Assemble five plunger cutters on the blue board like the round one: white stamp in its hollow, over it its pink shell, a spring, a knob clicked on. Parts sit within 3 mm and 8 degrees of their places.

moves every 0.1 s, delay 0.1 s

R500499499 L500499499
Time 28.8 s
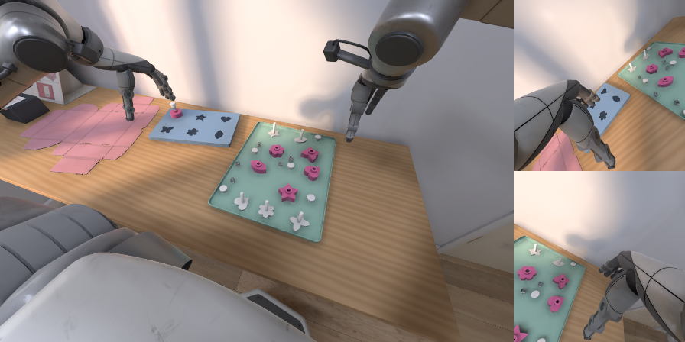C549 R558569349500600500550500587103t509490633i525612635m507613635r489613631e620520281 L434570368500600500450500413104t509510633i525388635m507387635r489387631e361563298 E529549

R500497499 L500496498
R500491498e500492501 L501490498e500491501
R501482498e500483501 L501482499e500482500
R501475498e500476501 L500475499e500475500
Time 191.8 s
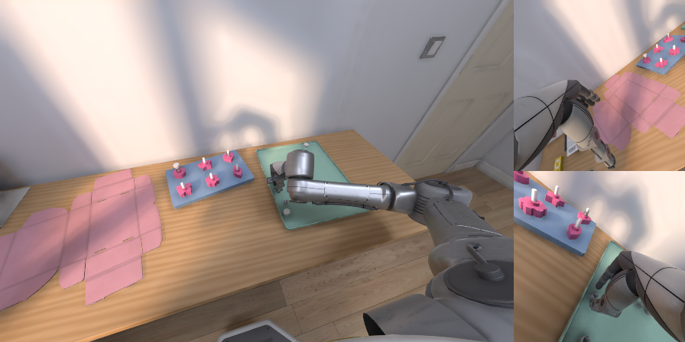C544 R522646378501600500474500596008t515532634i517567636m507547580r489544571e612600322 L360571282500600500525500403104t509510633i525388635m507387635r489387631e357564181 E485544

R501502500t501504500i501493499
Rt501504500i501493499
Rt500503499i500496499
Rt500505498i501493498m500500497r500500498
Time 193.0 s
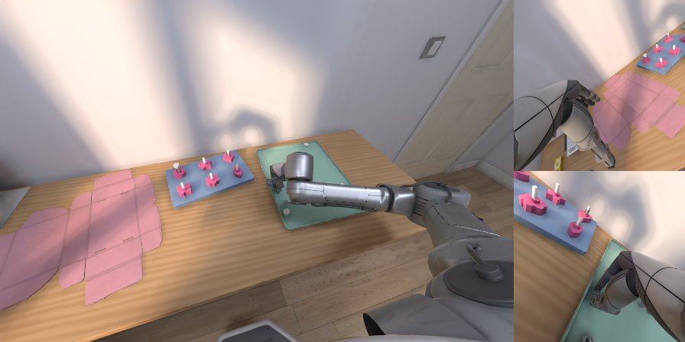C544 R521643378501600500474500596003t516534635i517561636m507547573r489545564e612598323 L360571282500600500525500403104t509510633i525388635m507387635r489387631e357564181 E485544

R485461506e487481521
R472460511
R461464516
R452472520
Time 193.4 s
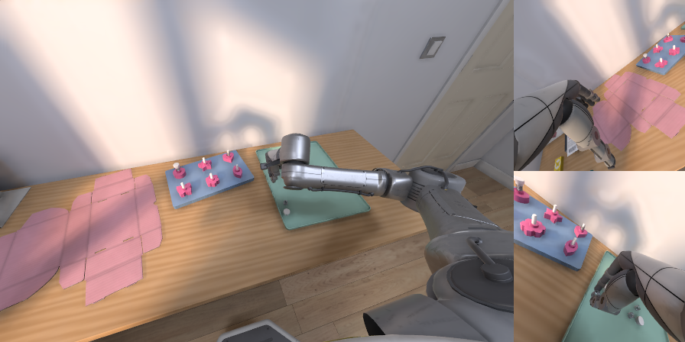C544 R513629382501600500474500596003t516534635i517561636m507547573r489545564e602592334 L360571282500600500525500403104t509510633i525388635m507387635r489387631e357564181 E485544

R447481522
R444488522
R443493522501500501500e443494520
R443497523
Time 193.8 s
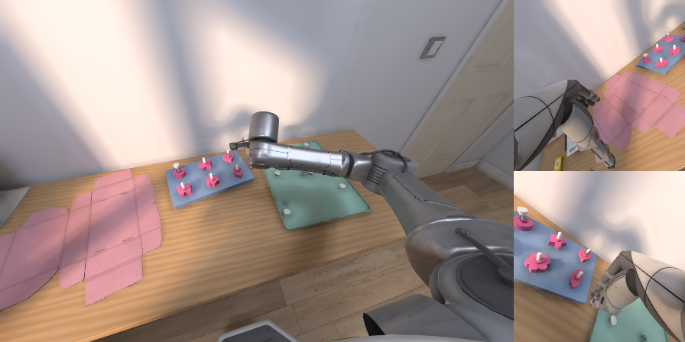C544 R491622391501600499474501596003t516534635i517561636m507547573r489545564e579590344 L360571282500600500525500403104t509510633i525388635m507387635r489387631e357564180 E485544

R444499523
R444501523
R445502523
R450505521
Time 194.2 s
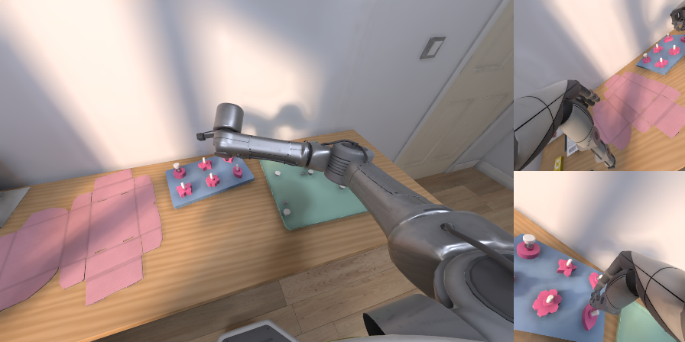C544 R464622402501600499474501596003t516534635i517561636m507547573r489545564e554587348 L361571282500600500525500403104t509510633i525388635m507387635r489387631e357564180 E485544

R457507518
R466508514e460494496
R475510510e469495496
R486511506
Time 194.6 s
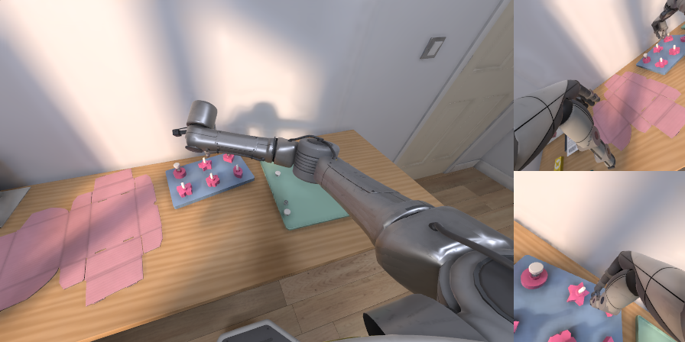C544 R449625408501600499474501596003t516534635i517561636m507547573r489545564e537583347 L361571282500600500525500403104t509510633i525388635m507387635r489387631e358564180 E485544

R494510503
R500507501
hold
hold
